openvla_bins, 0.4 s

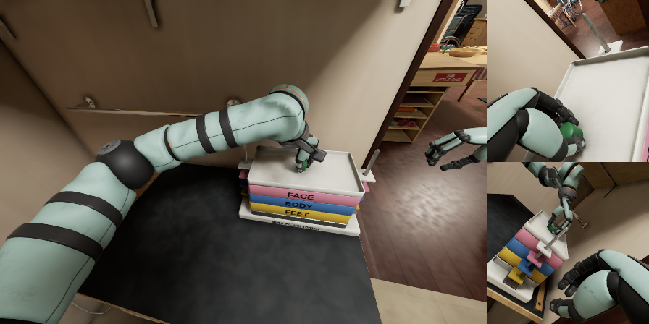R 437 3 395, -26 65 72, -86 -49 13, 14, tips 13 26 105, 18 53 105, 3 53 105. L 151 10 451, 7 76 65, -69 51 -52, 13, tips 14 -27 104, 19 -52 105, 3 -54 105. Base. Head 14 24. Camera 484, -7 -76 -64

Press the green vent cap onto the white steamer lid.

128 128 128 128 128 128 45 128 128 128 128 128 128 128 128 128 128 125 125 128 128 128 1 128 128 128 128 128 128 128 128 128 128 128 128 128 128
